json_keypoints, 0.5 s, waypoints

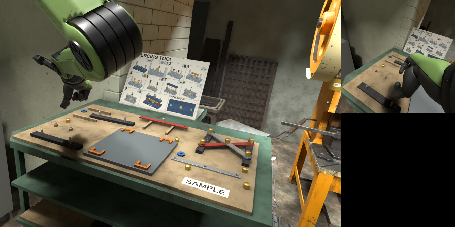R 329 -271 151, 24 27 -93, 92 -38 13, 15, tips 16 25 105, 18 65 105, 6 44 72, -10 41 64. Base. Camera -485 -413 427, 92 -22 -34, -19 -98 10
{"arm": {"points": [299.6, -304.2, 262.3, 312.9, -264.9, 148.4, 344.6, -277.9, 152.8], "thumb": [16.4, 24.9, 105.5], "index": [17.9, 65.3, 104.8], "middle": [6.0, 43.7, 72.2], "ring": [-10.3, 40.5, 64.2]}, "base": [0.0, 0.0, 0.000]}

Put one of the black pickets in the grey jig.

{"arm": {"points": [290.5, -271.0, 189.4, 293.3, -228.2, 75.3, 329.9, -249.2, 76.1], "thumb": [16.9, 21.0, 106.6], "index": [17.0, 73.2, 107.5], "middle": [6.0, 43.7, 74.6], "ring": [-10.3, 40.2, 66.4]}, "base": [0.0, 0.0, -0.001]}
